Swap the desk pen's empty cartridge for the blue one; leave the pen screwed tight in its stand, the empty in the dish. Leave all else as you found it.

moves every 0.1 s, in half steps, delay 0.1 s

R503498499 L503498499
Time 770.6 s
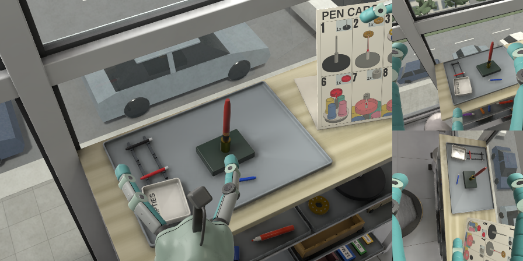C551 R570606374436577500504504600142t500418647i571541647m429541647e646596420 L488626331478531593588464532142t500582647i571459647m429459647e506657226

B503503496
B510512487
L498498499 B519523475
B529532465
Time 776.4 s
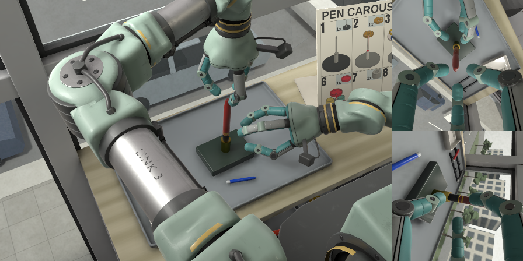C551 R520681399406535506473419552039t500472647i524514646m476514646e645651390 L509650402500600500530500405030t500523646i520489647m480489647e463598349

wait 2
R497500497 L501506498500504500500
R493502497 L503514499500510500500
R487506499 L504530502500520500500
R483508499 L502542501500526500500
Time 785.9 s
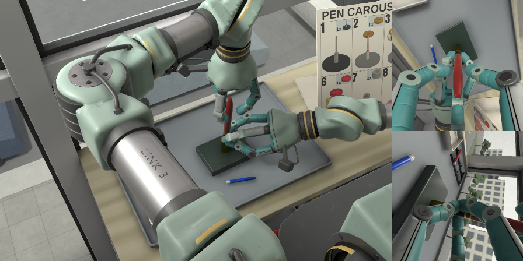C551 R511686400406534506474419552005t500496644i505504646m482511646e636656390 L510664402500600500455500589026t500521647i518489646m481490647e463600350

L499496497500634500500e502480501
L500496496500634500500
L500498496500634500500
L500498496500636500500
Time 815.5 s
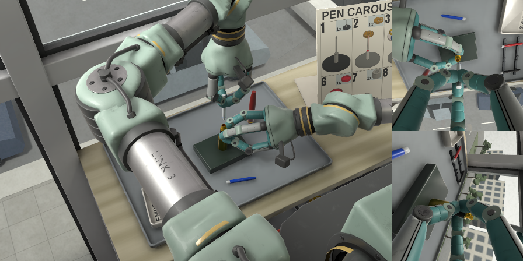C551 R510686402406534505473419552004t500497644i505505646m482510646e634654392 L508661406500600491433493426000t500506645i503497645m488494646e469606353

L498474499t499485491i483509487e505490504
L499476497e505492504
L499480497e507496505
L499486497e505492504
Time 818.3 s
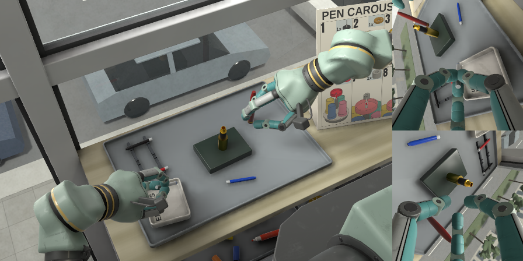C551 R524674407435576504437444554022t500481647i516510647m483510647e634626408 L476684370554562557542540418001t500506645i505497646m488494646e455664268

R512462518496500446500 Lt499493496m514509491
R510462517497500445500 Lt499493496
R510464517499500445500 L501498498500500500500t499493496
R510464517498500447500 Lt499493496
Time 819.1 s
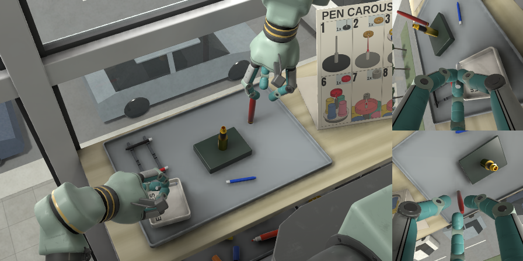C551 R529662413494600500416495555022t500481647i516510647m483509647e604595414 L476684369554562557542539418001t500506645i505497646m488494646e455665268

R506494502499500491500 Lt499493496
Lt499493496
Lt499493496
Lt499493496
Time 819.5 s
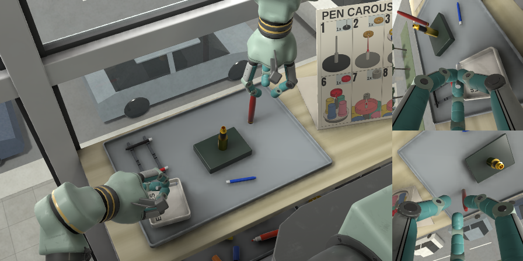C551 R530661414500600500416500555022t500481647i516510647m483509647e599592413 L476684369554562557542539418001t500507645i505497646m488494646e455665268

Lt499493496
R501496498 Lt499493496
Lt499493497
R504496500 L506498500t499493497
Lt499493497
Lt499493496
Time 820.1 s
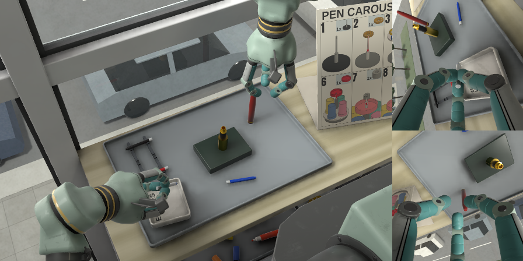C551 R529661414500600500416500555022t500481647i516510647m483509647e599591413 L477684369554562557542539418001t500507646i505497646m488494646e455665268

Lt499493496m515509491
Lt499493496
R503498499 Lt499493496
L503498499t499493496
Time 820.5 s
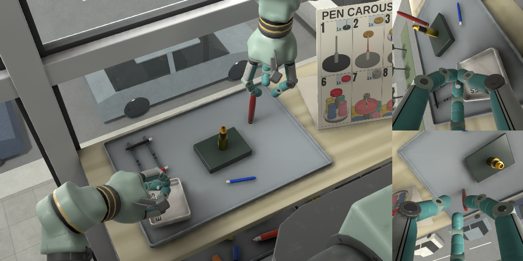C551 R530661414500600500416500555022t500481647i516510647m483509647e600591413 L477684370554562557542539418001t500506646i505497646m488493646e455665268

L503504499t499493496
L501510498t499493496
L501520498t499493496
L500524500t499493496
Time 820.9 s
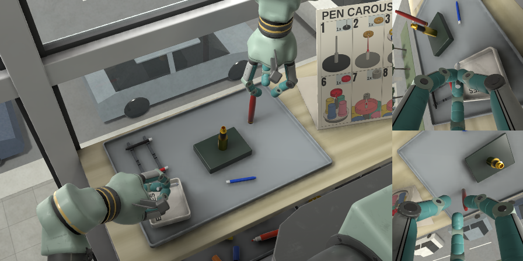C551 R530661414500600500416500555022t500481647i516510647m483509647e600591413 L477686370554562557542539418001t500506645i505497646m488493646e456665268

L500528500t499493496
L500528500t499493496
L500524500t499493496m515510490
L501518498t499495497i495500498m511508493
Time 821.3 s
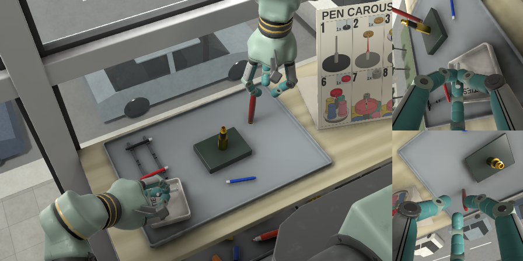C551 R530661414500600500416500555022t500481647i516510647m483509647e600591413 L476691370554562557542539418001t500506645i505497646m488493646e457666267

L501508498t500498499i498500499m504503498
Lt500501500i501500500m499500500
Lt500502500i502499500m498499500
L503494499t500503500i503498500m498498500
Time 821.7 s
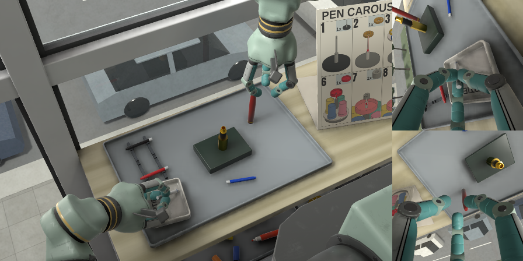C551 R530661414500600500416500555022t500481647i516510647m483509647e600591413 L476693370554562557542539418004t500508646i506497646m487493647e458667267

L501486498t500503500i503498500m498499500
L500474496t500503500i503498500m498498500
L503454493501502503500t500513501i512493501m490494500
L510438491503506508500t500521501i519489501m483490500
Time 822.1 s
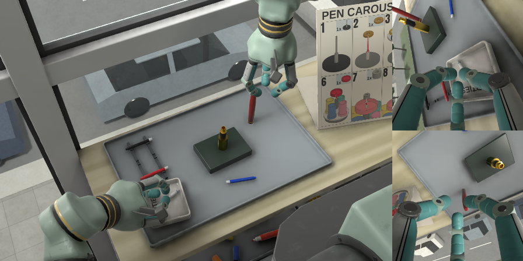C551 R530661414500600500416500555022t500481647i516510647m483509647e600591413 L476691369554562557542539418011t500511646i509495646m484491646e457666267

L526438494513518531500t500524501i522487501m481489500
L540450497523534555500t500517500m488493500
L556462501527546570500m495498500
L561470504526552573500i504498500
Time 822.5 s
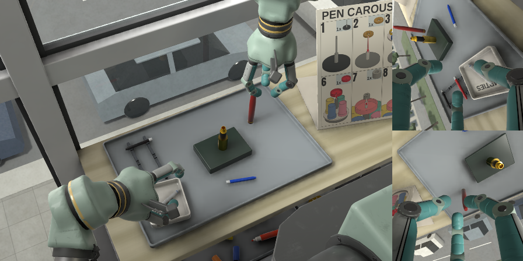C551 R529661414500600500416500555022t500481647i516510647m483509647e600591413 L480681368547568556519555418057t500536647i530482647m467481647e452662267

L567474506521554574500
L567474506518558572500
L568474504513560573500
L566474503510560569500
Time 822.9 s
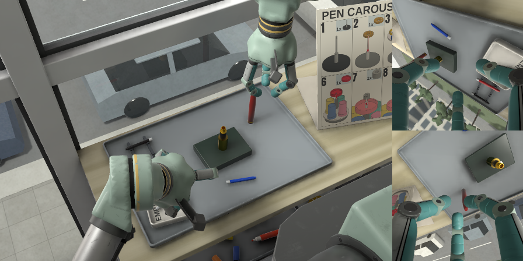C551 R530661414500600500416500555022t500481647i516510647m483509647e600591413 L492677370530580552462561430060t500538647i532481647m467481647e446655277

L559478503507554561500
L552480504503548551500e480428611
L549482503499544543500e473396612
L549482503498546547500e481366631
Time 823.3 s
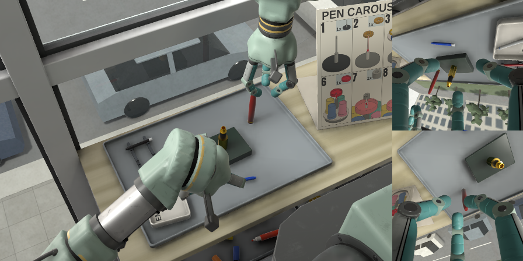C551 R530661414500600500416500555022t500481647i516510647m483509647e600591413 L502673371515586548421540454060t500538647i532481647m467481647e442646297

L553482503494552552500e507360646
L557478504492560557500e539370652
L561476504486566559500e569388648
L562478502484566558500e585398635
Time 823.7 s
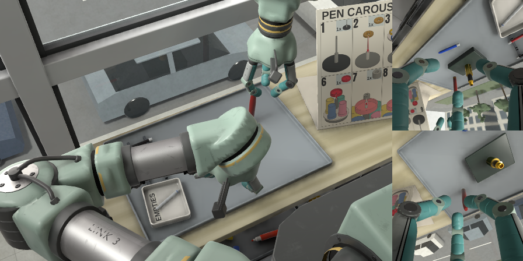C551 R530661414500600500416500555022t500481647i516510647m483509647e600591413 L511670371501591542402508485060t500538647i532481647m467481647e442621324

L561478504482562553500e594398619
L549482503484550543500e584408589
L534486501486536529500e563434556
L518490499491522516500e534466527
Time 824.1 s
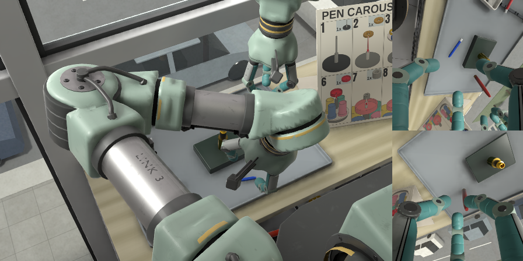C551 R530661414500600500416500555022t500481647i516510647m483509647e600592413 L521667372485592535405476523060t500538647i533481647m467481647e460602347

L508496497
L501496498499502502500
hold
hold
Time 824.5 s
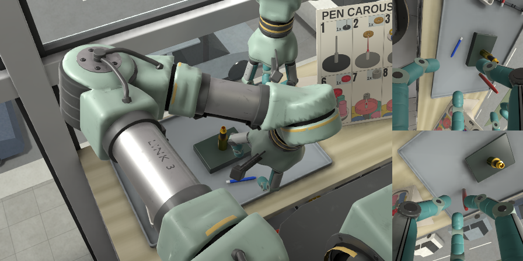C551 R530661414500600500416500555022t500481647i516510647m483509647e600591413 L523666372483593533409473530060t500538647i533481647m467481647e465597351

hold
Lt500502501i502499501m498499501
L502498496t500513503i511493503m489493503
Lt500526504i525485503m476486503
Lt500538500i533481500m468481500
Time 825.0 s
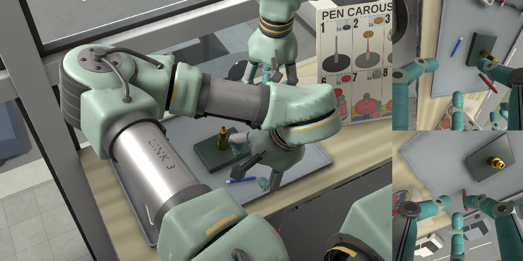C551 R530661414500600500416500555022t500481647i516510647m483509647e600591413 L523666372483593533408473529066t500541648i535480648m464480648e465597351

Li529484497m472484497
Lt500519496m483490496
Lt500510497
hold
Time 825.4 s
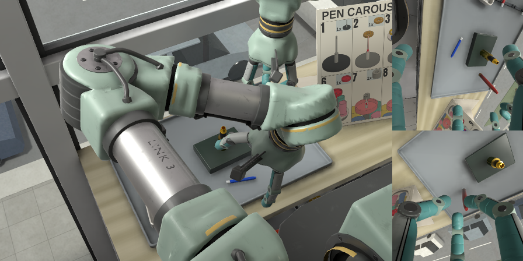C551 R530661414500600500416500555022t500481647i516510647m483509647e600591413 L523666372483593533408473529141t500578648i569461648m432461648e465597351

Lt500502499
Lt500499500
R501498498498500504500 L501498498500502500500t500487500i493504499m508504500
R501498498496500509500 L500500500499504502500t500487500i490506499m511506500
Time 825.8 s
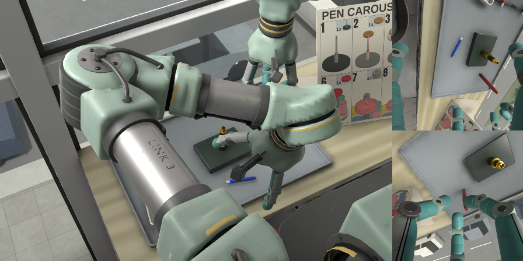C551 R530661414500600500416500555022t500481647i516510647m483509647e600591413 L523666372483593533408473529142t500583646i571459647m429459646e465597351

R503498497492500520500 L497504501497508501500t500488500i491505499m510506500
R505498498485500531500 L496510505495512502500t500493500i491505500m510506500
R507498499482500534500 L495516507490518502500t500494500i489506500m510506500
R506498500487500527500 L494522510488526504500t500495500i489506500m510506500
